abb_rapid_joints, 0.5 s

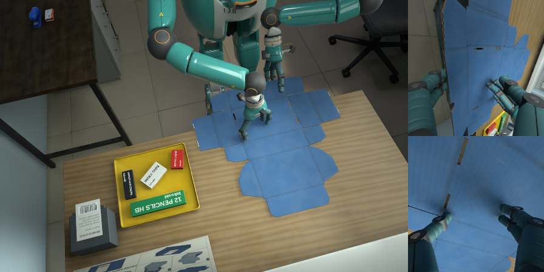R joints 78 31 -77 76 74 -71 -57, 520 -46 799, 10 8 -99, -49 87 2, 85, tips 0 -52 145, 12 50 145, -12 50 147. L joints 74 40 -88 130 29 -92 -71, 388 68 848, 59 -1 -81, 81 1 59, 86, tips 0 51 146, 12 -52 147, -12 -52 147. Torso joints 481. Base. Camera 1038 -294 1774, -48 5 -88, 22 97 -6
T_ROB_R: MoveAbsJ [77.9,31.2,-76.8,76.2,74.2,-71.2,-57.2], vmax, fine, tool0;
T_ROB_R: g_MoveTo 84.9;
T_ROB_R: Set_thumb [0.0,-52.3,144.9];
T_ROB_R: Set_index [11.5,50.0,145.5];
T_ROB_R: Set_middle [-11.5,49.5,146.8];
T_ROB_L: MoveAbsJ [74.2,40.4,-88.4,129.9,28.6,-92.3,-70.7], vmax, fine, tool0;
T_ROB_L: g_MoveTo 86.3;
T_ROB_L: Set_thumb [0.0,51.3,145.9];
T_ROB_L: Set_index [11.5,-52.2,146.8];
T_ROB_L: Set_middle [-11.5,-52.1,146.6];
Set_torso [481.2];
Set_base [0.0,0.0,0.0];

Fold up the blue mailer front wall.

T_ROB_R: MoveAbsJ [77.2,30.9,-77.3,75.4,73.4,-70.0,-57.7], vmax, fine, tool0;
T_ROB_R: g_MoveTo 82.3;
T_ROB_R: Set_thumb [0.0,-49.3,145.8];
T_ROB_R: Set_index [11.5,50.4,146.8];
T_ROB_R: Set_middle [-11.5,49.9,146.8];
T_ROB_L: MoveAbsJ [79.0,43.5,-83.4,122.1,36.5,-85.0,-78.8], vmax, fine, tool0;
T_ROB_L: g_MoveTo 72.2;
T_ROB_L: Set_thumb [0.0,51.5,145.9];
T_ROB_L: Set_index [11.5,-47.5,146.5];
T_ROB_L: Set_middle [-11.5,-47.3,146.4];
Set_torso [480.0];
Set_base [0.0,0.1,0.0];
